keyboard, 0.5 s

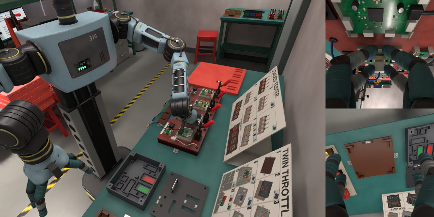R -277 449 249, 0 100 0, 59 0 81, 112, tips 19 -66 131, 19 66 131, -19 66 131, -19 -66 131. L 106 638 678, 28 80 54, -90 1 44, 5, tips 19 11 131, 19 -11 131, -19 -14 132, -19 13 132. Base. Camera 707, -3 64 77, 100 5 0

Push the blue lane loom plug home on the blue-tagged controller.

L> d1 f5 w1 middle 0 2 -2 ring 0 -1 -1
